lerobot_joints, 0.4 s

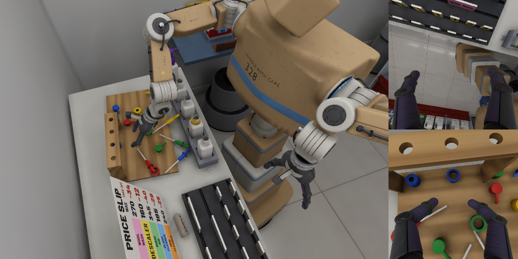R joints 99 11 -127 87 -65 -22 -69, 518 -240 927, 47 -27 -84, -53 -84 -3, 57, tips 0 -37 146, 0 36 146. L joints 148 45 -121 132 -73 37 -98, 283 295 1136, 0 0 -100, 0 -100 0, 126, tips 0 75 146, 0 -74 147. Torso joints 564. Base. Camera 680 399 1876, -33 -46 -83, -81 59 0
{"right_j1.pos": 98.7, "right_j2.pos": 10.6, "right_j3.pos": -126.7, "right_j4.pos": 86.8, "right_j5.pos": -64.7, "right_j6.pos": -21.7, "right_j7.pos": -69.5, "right_grip.pos": 45, "right_thumb_x.pos": 0.0, "right_thumb_y.pos": -37.1, "right_thumb_z.pos": 145.6, "right_index_x.pos": 0.0, "right_index_y.pos": 36.2, "right_index_z.pos": 146.5, "left_j1.pos": 148.1, "left_j2.pos": 44.8, "left_j3.pos": -120.9, "left_j4.pos": 132.5, "left_j5.pos": -73.1, "left_j6.pos": 36.7, "left_j7.pos": -97.7, "left_grip.pos": 100, "left_thumb_x.pos": 0.0, "left_thumb_y.pos": 74.6, "left_thumb_z.pos": 146.0, "left_index_x.pos": 0.0, "left_index_y.pos": -74.0, "left_index_z.pos": 146.6, "t1.pos": 563.5, "forward.pos": 0.0, "left.pos": 0.0, "turn_left.pos": 0.0}

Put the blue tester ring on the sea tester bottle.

{"right_j1.pos": 91.1, "right_j2.pos": 10.2, "right_j3.pos": -125.6, "right_j4.pos": 76.1, "right_j5.pos": -62.4, "right_j6.pos": -33.1, "right_j7.pos": -80.0, "right_grip.pos": 46, "right_thumb_x.pos": 0.0, "right_thumb_y.pos": -37.3, "right_thumb_z.pos": 145.6, "right_index_x.pos": 0.0, "right_index_y.pos": 36.9, "right_index_z.pos": 146.5, "left_j1.pos": 148.2, "left_j2.pos": 44.8, "left_j3.pos": -120.8, "left_j4.pos": 132.6, "left_j5.pos": -73.1, "left_j6.pos": 36.8, "left_j7.pos": -97.6, "left_grip.pos": 100, "left_thumb_x.pos": 0.0, "left_thumb_y.pos": 74.6, "left_thumb_z.pos": 146.0, "left_index_x.pos": 0.0, "left_index_y.pos": -74.0, "left_index_z.pos": 146.6, "t1.pos": 563.5, "forward.pos": 0.0, "left.pos": 0.0, "turn_left.pos": 0.0}
